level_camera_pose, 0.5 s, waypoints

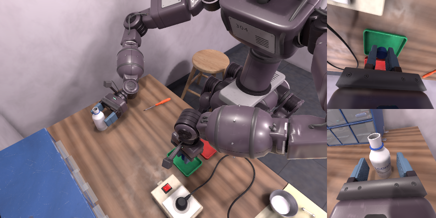R -258 631 515, -60 12 -79, -80 0 61, 70. L 65 630 343, 0 100 -1, -65 0 76, 24. Camera 1405, -1 75 66, 100 2 0
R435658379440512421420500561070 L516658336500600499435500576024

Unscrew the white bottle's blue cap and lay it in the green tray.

R457651380465511407406493534067 L516666335500600499435500576000
